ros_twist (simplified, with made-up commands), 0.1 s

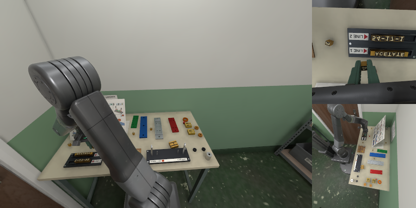R 360 350 87, 0 -1 -100, -12 99 -1, 12. Base. Camera -81 -4 678, 83 -6 -56, -7 -100 0

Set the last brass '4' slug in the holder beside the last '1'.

twist: {linear: {x: -0.051, y: 0.110, z: -0.008}, angular: {x: -0.05, y: 0.00, z: -1.65}}
gripper: {position: 0.000}
cmd_vel: {linear: {x: 0.000, y: 0.000}, angular: {z: 0.00}}
